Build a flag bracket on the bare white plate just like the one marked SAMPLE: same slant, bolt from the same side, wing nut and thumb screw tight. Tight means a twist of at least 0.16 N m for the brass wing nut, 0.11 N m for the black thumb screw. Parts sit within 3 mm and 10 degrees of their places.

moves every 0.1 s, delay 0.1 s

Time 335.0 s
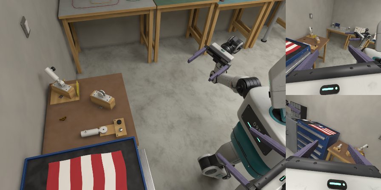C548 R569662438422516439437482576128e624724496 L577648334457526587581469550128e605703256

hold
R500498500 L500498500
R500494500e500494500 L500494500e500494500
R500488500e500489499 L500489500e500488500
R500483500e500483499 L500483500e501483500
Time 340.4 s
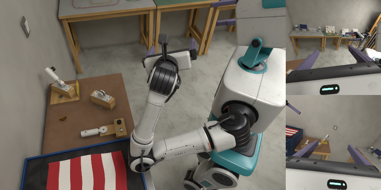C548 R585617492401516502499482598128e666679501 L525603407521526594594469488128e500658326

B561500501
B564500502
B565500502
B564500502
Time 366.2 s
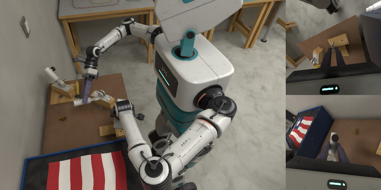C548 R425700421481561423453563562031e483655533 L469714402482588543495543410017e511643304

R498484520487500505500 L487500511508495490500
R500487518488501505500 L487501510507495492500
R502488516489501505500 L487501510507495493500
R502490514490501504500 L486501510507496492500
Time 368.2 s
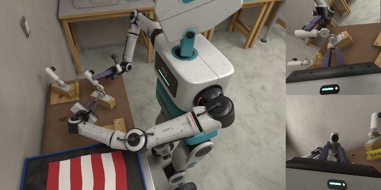C548 R431690451435474429437571532031e494648540 L434715433508545589572560464017e497669346

hold
hold
hold
R499502499503500498500
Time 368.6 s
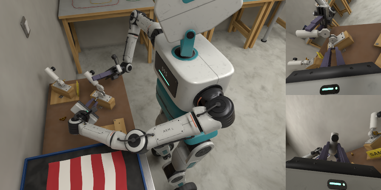C548 R431691451435474429437571532031e494649540 L434715433507545589572560464017e498670346

R499505498506500497500 L500500500500500499500
R500506498505500498500
R500505499
R499503499
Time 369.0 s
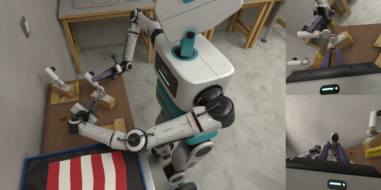C548 R431693450434480428439571536031e495646541 L434715433508545589572559464017e497669346

hold
R499501498
R499501498
R499502498
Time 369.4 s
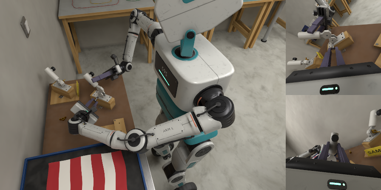C548 R430693450434480427439571536031e495647541 L434715433508545589572559464017e497669346

hold
R500500500498500501500
R501501501496500502500
R502501502496500502500
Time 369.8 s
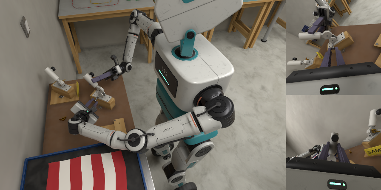C548 R431694450434479428439571535031e494648540 L434715433508545589572559464017e497669346

R501501502497500502500
R501501501498500501500
hold
hold
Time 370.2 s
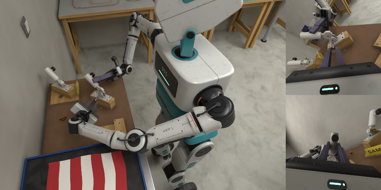C548 R431694450435475428437571532031e494651540 L434715433508545589572559464017e497669346

R500499500
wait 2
R500501500 L501500502
R500504500 L502500503500501500500
R500509501499501500500 L503501505
R500512501 L504500506
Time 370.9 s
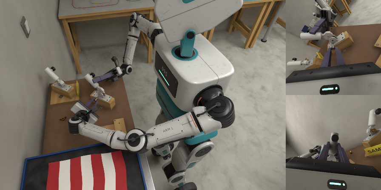C548 R431695450435475428437571532031e494652540 L435715434508545589572559464017e497669347

R500514500 L504500506
R501513499500500500500 L502501503
R500509500 L502500503500501500500
R500505500 L503500504
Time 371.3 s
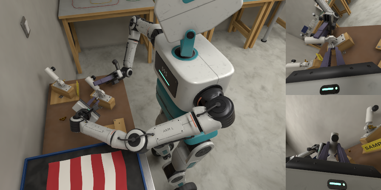C548 R431701450434474429437571532031e494657538 L436716436508545589572559464017e498670346

R500502500 L503500506
L504500508
L505500509
L504500508
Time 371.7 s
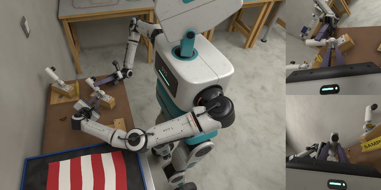C548 R431702451434474429437571532031e494658538 L437716439509545589572559463017e498670347

L503501506
L503501504
L502501502
hold
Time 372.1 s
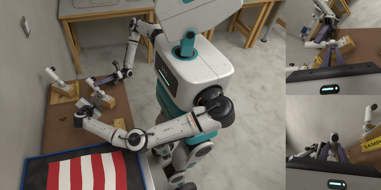C548 R431702451434474429437571532031e494658538 L439716442509545589572559463017e498671347

L501501501
hold
hold
L501501501499500500514
L501501501499500500509
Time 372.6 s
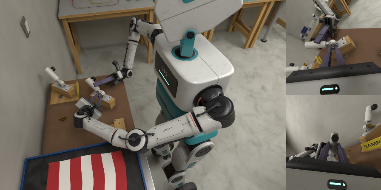C548 R431702451434474429437571532031e494658538 L439716442509545589572559463017e498671347

hold
hold
hold
hold
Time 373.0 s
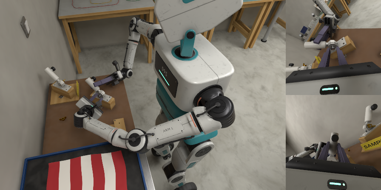C548 R431702451434474429437571532031e494658538 L439716442509545589572559463026e498671347

L498500498
L496500493
L493498492502499501500
L491496495504497502500
L490494499505495502500
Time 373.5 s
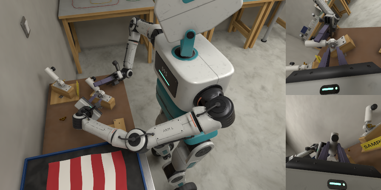C548 R431702451434474429437571532031e494658538 L437716440508544589572560464026e498671347

L491493502506494502500
L495494505505496502500
L500497508
L503499510
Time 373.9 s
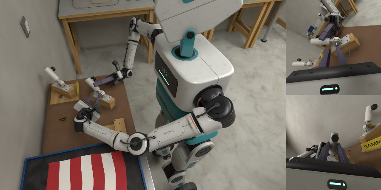C548 R431702451434474429437571532031e494658538 L434713440501538593572564473026e500674345

L505500510
L504501506
L503501504
hold
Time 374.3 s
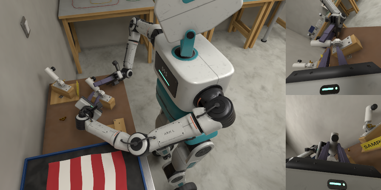C548 R431702450434474429437571532031e494658538 L435713443500537593572564474026e500674345

hold
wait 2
L503502504497500493500
L502503504495500489500
L503501504499501498500
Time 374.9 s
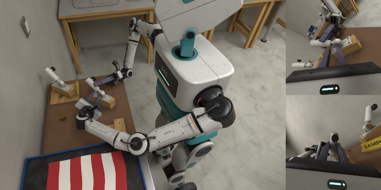C548 R431702450434474429437571532031e494658538 L435713443501539592575561474026e499673346

L503498504504501509500
L503497503507500515500
L503498503507500514500
L501500502502500502500
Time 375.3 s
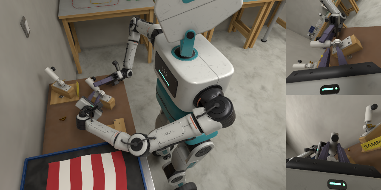C548 R431702450434474429437571532031e494658538 L435713444498536593569568475026e501676344

L501502502496500491500e491488506
L501502503496500491500
hold
L501500502
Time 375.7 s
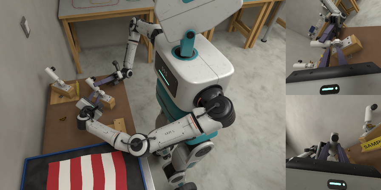C548 R431702451434474429437571532031e494658538 L435713444499537593572565475026e500674345

hold
hold
R500500500500500500515
hold
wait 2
